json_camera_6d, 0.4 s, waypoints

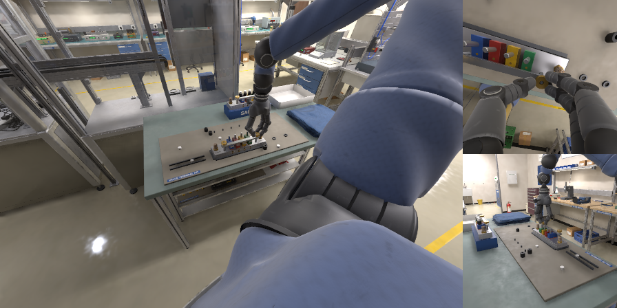R 128 -110 802, 1 71 70, 82 -40 40, 16, tips 0 -19 175, 15 19 177, -15 21 178. Base. Head -48 44. Camera 586, 0 -72 -70
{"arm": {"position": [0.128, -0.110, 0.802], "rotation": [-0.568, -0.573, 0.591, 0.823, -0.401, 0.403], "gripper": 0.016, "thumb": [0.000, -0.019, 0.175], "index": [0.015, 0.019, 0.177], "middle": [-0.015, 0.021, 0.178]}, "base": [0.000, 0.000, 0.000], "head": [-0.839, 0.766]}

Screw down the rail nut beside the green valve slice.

{"arm": {"position": [0.128, -0.111, 0.804], "rotation": [0.144, -0.689, 0.710, 0.990, 0.097, -0.106], "gripper": 0.000, "thumb": [0.000, -0.010, 0.172], "index": [0.015, 0.011, 0.175], "middle": [-0.015, 0.011, 0.175]}, "base": [0.000, 0.000, -0.001], "head": [-0.838, 0.766]}
